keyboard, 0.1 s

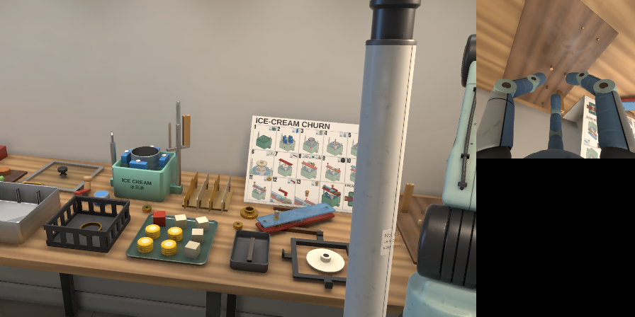R 669 483 1054, 0 100 0, -99 0 12, 36, tips 0 -26 147, 22 13 146, -22 13 147. Base. Camera 679, 2 39 92, 100 -5 0

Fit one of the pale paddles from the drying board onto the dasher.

> a11 f5 w22 x1
